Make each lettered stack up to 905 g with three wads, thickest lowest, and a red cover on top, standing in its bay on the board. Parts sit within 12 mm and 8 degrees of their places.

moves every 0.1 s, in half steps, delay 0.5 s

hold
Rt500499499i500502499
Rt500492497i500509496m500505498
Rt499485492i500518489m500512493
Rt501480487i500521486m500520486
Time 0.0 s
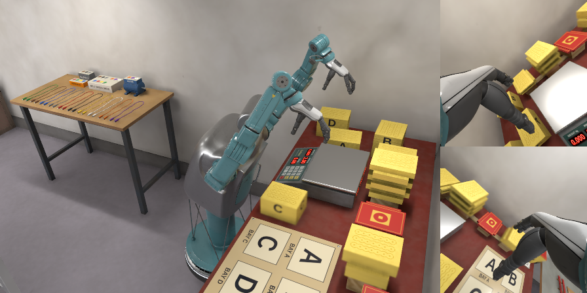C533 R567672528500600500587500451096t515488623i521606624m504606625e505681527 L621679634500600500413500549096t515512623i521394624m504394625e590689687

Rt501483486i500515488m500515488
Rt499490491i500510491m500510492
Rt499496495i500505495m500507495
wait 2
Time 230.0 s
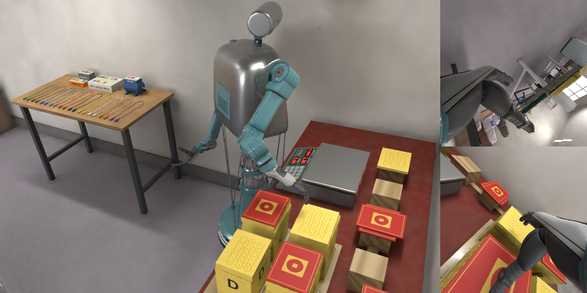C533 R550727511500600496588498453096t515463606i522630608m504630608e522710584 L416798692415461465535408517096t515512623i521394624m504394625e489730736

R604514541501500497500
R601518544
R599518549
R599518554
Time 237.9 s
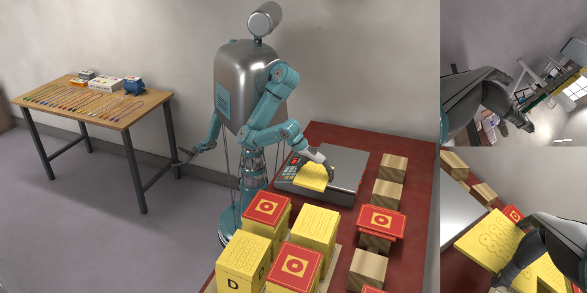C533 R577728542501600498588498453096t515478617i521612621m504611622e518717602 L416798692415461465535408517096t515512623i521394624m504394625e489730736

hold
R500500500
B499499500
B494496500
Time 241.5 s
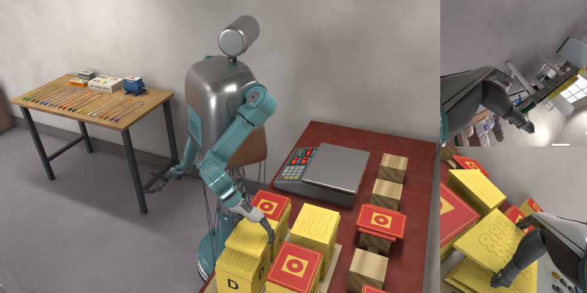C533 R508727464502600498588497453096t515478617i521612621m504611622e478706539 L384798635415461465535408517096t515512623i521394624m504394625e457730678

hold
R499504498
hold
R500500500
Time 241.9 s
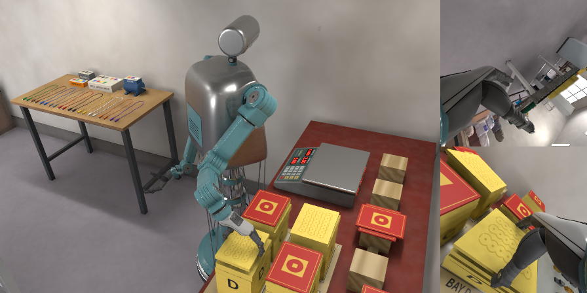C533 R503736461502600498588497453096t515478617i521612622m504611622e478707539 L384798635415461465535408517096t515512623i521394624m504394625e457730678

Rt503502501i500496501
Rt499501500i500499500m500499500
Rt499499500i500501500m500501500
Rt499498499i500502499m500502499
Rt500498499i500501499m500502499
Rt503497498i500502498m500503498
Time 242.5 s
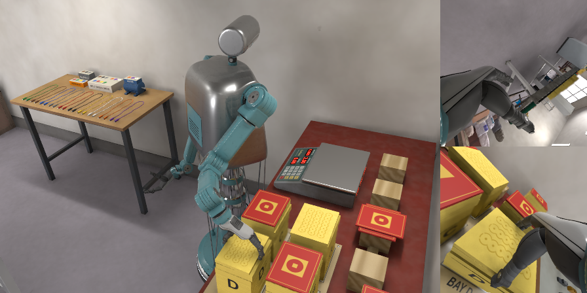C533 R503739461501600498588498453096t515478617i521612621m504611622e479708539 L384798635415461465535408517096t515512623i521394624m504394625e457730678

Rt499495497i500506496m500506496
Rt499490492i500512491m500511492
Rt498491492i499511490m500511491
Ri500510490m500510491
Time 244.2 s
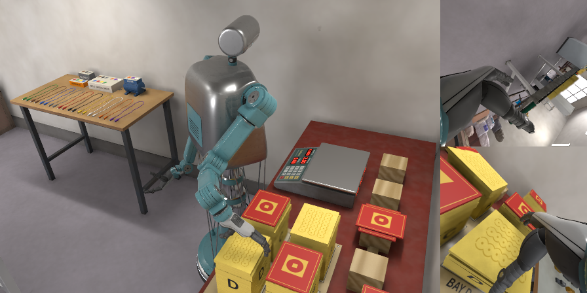C533 R505734461501600498589498455096t515463606i521630607m504630608e478706537 L384798635415461465535408517096t515512623i521394624m504394625e457730678

R609496511499466498500
R609498515499466498500
R609498520500466500500
R609498522500466500500
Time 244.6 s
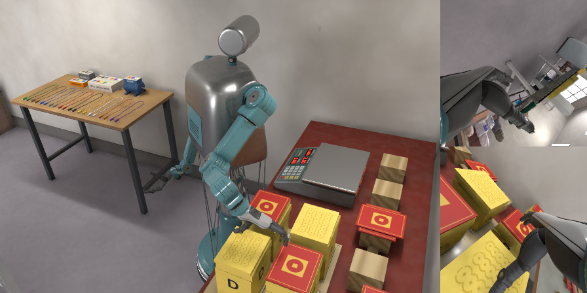C533 R520728461501600498595498470096t515463606i521630607m504630608e482705531 L384798635415461465535408517096t515512623i521394624m504394625e457730678

R608500524500466500500
R605500527499466498500e564500466
R605502532499466498500
R604502536499466498500
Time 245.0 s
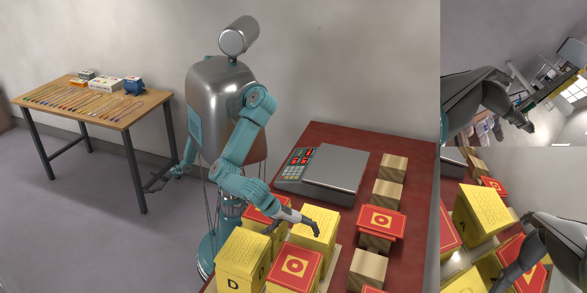C533 R544727464502600498600498495096t515463606i521630607m504630608e491705522 L384798635415461465535408517096t515512623i521394624m504394625e457730679

R603502539500466500500
R602502542500466500500
R599504545499466498500
R598508547499466498500
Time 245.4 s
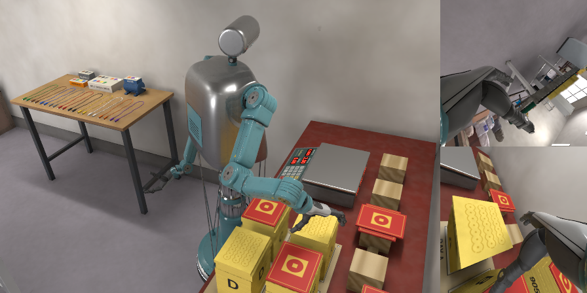C533 R567727469502600498598499521096t515463606i521630607m504630608e503705513 L384798635415461465535408517096t515512623i521394624m504394625e457730679

R595518551499468498500
R591530552500468500500
R585542553502470499500
R581550552501470497500
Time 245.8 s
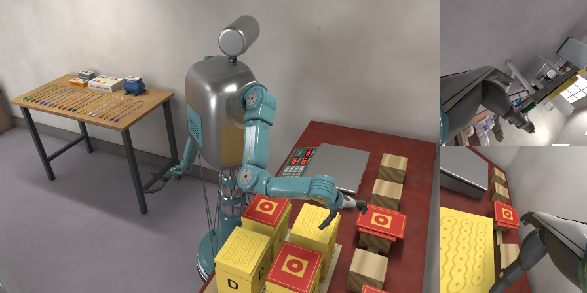C533 R592728478502600498588499548096t515463606i521630607m504630608e522702506 L384798635415461465535408517096t515512623i521394624m504394625e457730679

R577556554499470498500
R575556554499472498500
R567554551499474498500
R559554546501478497500
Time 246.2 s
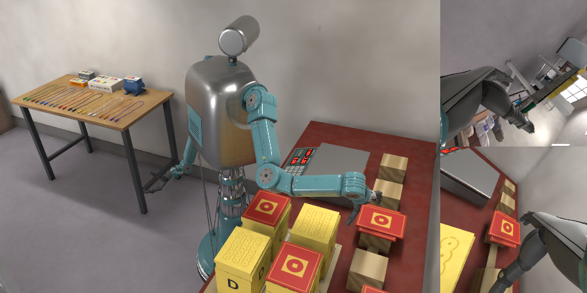C533 R610731488502600499576499565096t515463606i521630607m504630608e534700504 L384798635415461465535408517096t515512623i521394624m504394625e457730679

R542552535502484499500
R527550524500490500500
R514544514499494498500
R507534506499496498500
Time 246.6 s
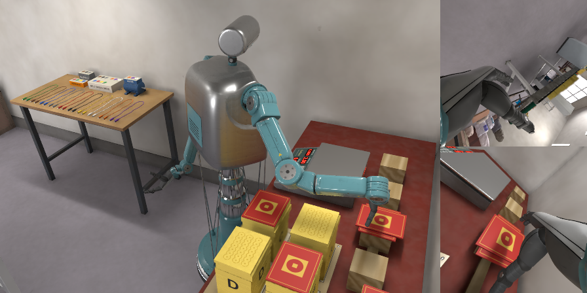C533 R627743499503600499560499580096t515463606i521630607m504630608e550698507 L384798635415461465535408517096t515512623i521394624m504394625e457730679

R503518501
hold
R500500500
hold
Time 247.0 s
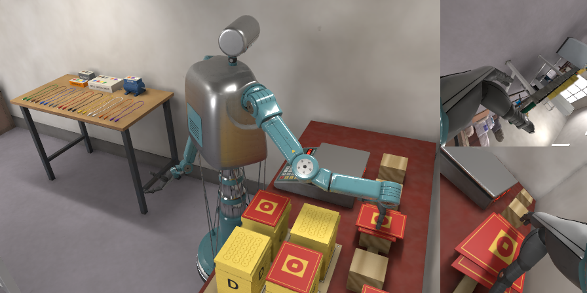C533 R637755507503600500548498588096t515463606i521630607m504630608e564698514 L384798635415461465535408517096t515512623i521394624m504394625e457730679

Rt500503503i500497503m500497503
R500506500t500505506i500495505m500495505
R500510500502502499500t500505505
R501510502t500504503i500495504m500495504
R502506506502500499500t500503502i500495503m500496503
R506504510502500499500t500503502i500496503
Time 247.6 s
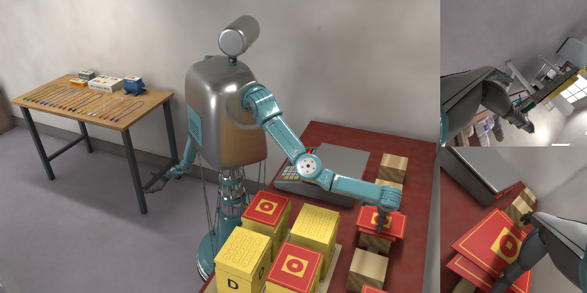C533 R637758508504600500547498588096t515463606i521630607m504630608e565698515 L384798635415461465535408517096t515512623i521394624m504394625e457730679

R508502516t500503502i500498502
R509500518t500500499i500501500
R509500518t500502500i500499500m500498500
R511500517t500502501i500498500
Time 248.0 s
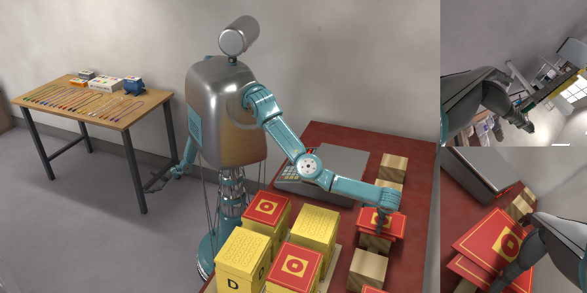C533 R638760508504600501548497588096t515469611i521624612m504624614e566699516 L384798635415461465535408517096t515512623i521394624m504394625e457730679

R511500517t500504503i500496501m500497501
R507500512t500502502i500498501m500499501
Rm500499501
hold
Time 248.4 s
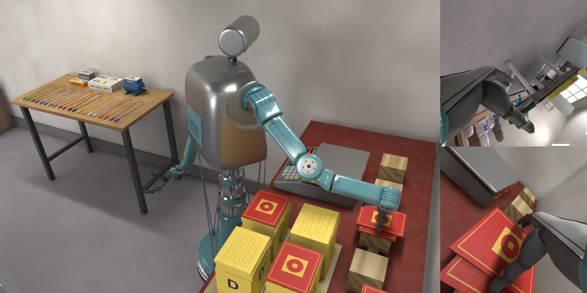C533 R639760511504600501548497588096t515471613i521621614m504622615e566700517 L384798635415461465535408517096t515512623i521394624m504394625e457730679

Rt500499499i500503499m500502499
Rt500502501i500502500m500499501
R500506500496500501500t500508505i500495504m500494505
R500512500493500503500t500512508i500489508m500490508
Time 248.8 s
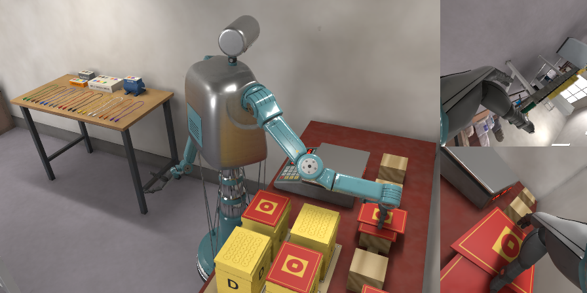C533 R641760514504600501548497588096t515473614i521618615m504620616e567700518 L384798635415461465535408517096t515512623i521394624m504394625e457730679

R501512502i500488508m500495504
R498510501499500503500t499504501i500500499m500501498
Rt499505500i500499498m500501497
hold
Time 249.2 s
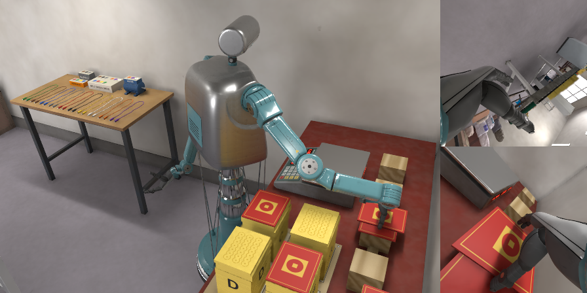C533 R641761514504600500548498588096t515475615i521619616m504619617e567700518 L384798635415461465535408517096t515512623i521394624m504394625e457730679

Rt500510505i500490505m500491505
Rt500513506m500490506
R501508502
Rm500494502
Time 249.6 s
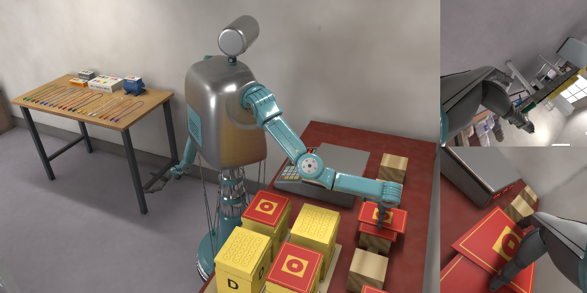C533 R641761514503600498548501588096t515475616i521617618m504617619e567700518 L384798635415461465535408517096t515512623i521394624m504394625e457730679

hold
R498508501500500500500
R496492501
R494470502500502500500
